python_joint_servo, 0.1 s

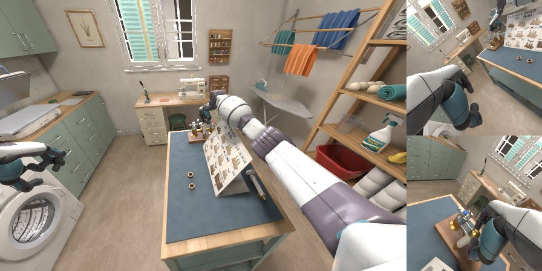R joints 78 18 -48 43 55 -61 -8, 984 -190 189, 0 -2 -100, 93 37 -1, 11, tips 24 35 134, 26 79 136, 8 54 92. L joints 100 96 -85 130 83 -60 19, 483 421 343, -1 0 -100, -95 30 1, 17, tips 24 -32 133, 25 -85 135, 8 -54 93. Torso joints 561. Base. Camera 124 -16 707, 79 -15 -59, -18 -98 0
right.servo_j([1.358, 0.315, -0.837, 0.749, 0.953, -1.062, -0.142])
right.gripper.move(0.011)
right.move_thumb(0.024, 0.035, 0.134)
right.move_index(0.026, 0.079, 0.136)
right.move_middle(0.008, 0.054, 0.092)
left.servo_j([1.745, 1.677, -1.486, 2.263, 1.449, -1.042, 0.324])
left.gripper.move(0.017)
left.move_thumb(0.024, -0.032, 0.133)
left.move_index(0.025, -0.085, 0.135)
left.move_middle(0.008, -0.054, 0.093)
torso.move(0.561)
base.move(0.000, 0.000, 0.000)

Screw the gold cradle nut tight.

right.servo_j([1.365, 0.305, -0.811, 0.703, 1.023, -1.063, -0.283])
right.gripper.move(0.008)
right.move_thumb(0.025, 0.037, 0.133)
right.move_index(0.027, 0.077, 0.135)
right.move_middle(0.008, 0.054, 0.093)
left.servo_j([1.745, 1.676, -1.486, 2.263, 1.448, -1.043, 0.325])
left.move_thumb(0.024, -0.033, 0.133)
left.move_middle(0.009, -0.054, 0.092)
